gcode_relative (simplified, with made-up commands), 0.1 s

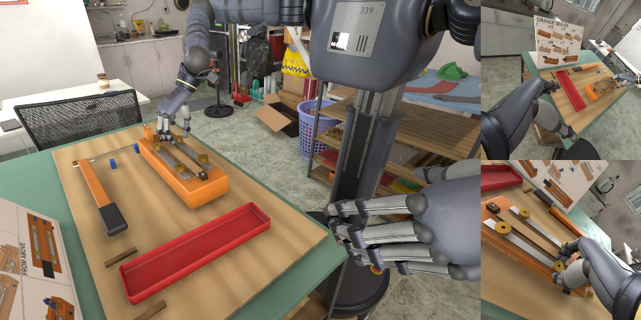R 494 -273 98, -1 0 -100, 100 4 -1, 29, tips 15 25 124, 24 69 125, 7 69 125, -10 41 66, -21 40 59. L 517 297 256, -36 -74 -57, -93 31 18, 96, tips 15 12 123, 21 -106 124, 4 -106 125, -13 -107 122, -28 -104 102. Base. Camera 766 371 441, -51 -67 -54, -78 63 -3

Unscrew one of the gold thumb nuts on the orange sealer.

T1 G91 G1 X0.4 Y-0.3 Z0.1 A0.2 B0.1 C-11.4 S28.5
